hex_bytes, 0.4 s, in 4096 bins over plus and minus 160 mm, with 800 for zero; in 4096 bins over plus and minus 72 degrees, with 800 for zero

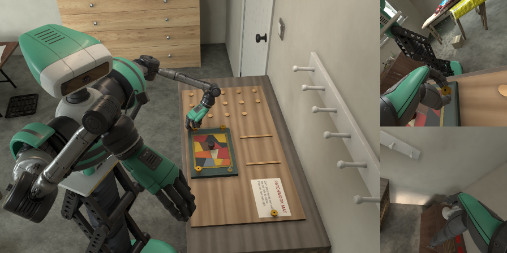R -73 629 497, 0 100 0, 89 0 -45, 96, tips 15 -12 123, 21 106 124, 4 106 125, -13 107 122, -28 104 102. L -23 1254 1420, -1 100 0, 88 1 47, 24, tips 16 -26 124, 24 -65 125, 6 -65 126, -11 -43 56, -22 -42 50. Base. Camera 1319, -2 66 75, 100 4 0

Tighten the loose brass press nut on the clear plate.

8008008008008008000008008008008008008008008008008008008008008008007FD7F880C80B7F324EB347ED8158028007DF8048007DE80180F829829800800800800800800
